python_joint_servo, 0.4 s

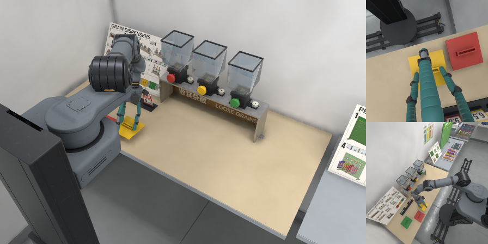R joints 3 -37 99 49 0 61 156, 460 234 65, -39 2 -92, -43 88 20, 77. Torso joints 977. Base. Camera -329 -619 1164, 60 40 -69, 55 -83 -1
arm.servo_j([0.059, -0.646, 1.725, 0.856, 0.006, 1.072, 2.721])
arm.gripper.move(0.077)
torso.move(0.977)
base.move(0.000, 0.000, 0.000)

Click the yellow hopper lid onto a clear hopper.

arm.servo_j([0.031, -0.613, 1.590, 0.911, -0.259, 1.230, 2.386])
arm.gripper.move(0.067)
